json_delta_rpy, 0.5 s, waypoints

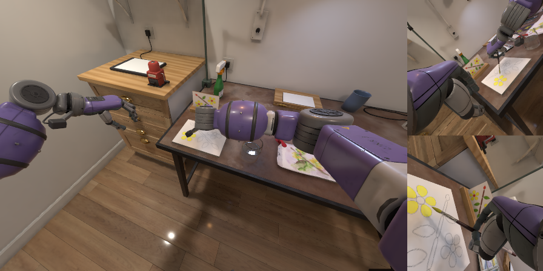R 644 -194 86, 19 -45 -87, 98 4 19, 0, tips 17 37 106, 19 54 108, 6 45 63, -10 43 56. L 619 132 189, 13 -25 -96, -45 85 -28, 32, tips 15 -23 124, 21 -70 126, 4 -70 125, -13 -71 122. Base. Camera 176 -22 522, 66 -19 -72, -28 -96 0

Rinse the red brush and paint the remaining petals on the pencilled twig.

{"right": {"position": {"x": -28.8, "y": -39.4, "z": 58.4}, "rotation": {"roll": -7.4, "pitch": 6.4, "yaw": 2.5}, "thumb": {"thumb_x": 2.0, "thumb_y": 10.0, "thumb_z": -4.0}, "index": {"index_x": 3.0, "index_y": -14.0, "index_z": -12.0}, "ring": {"ring_x": 0.0, "ring_y": 0.0, "ring_z": -0.1}}, "left": {"position": {"x": -0.1, "y": -0.1, "z": 0.1}, "thumb": {"thumb_x": 0.0, "thumb_y": -0.2, "thumb_z": 0.0}, "middle": {"middle_x": 0.0, "middle_y": -0.1, "middle_z": 0.0}, "ring": {"ring_x": -0.1, "ring_y": 0.1, "ring_z": 0.0}}}
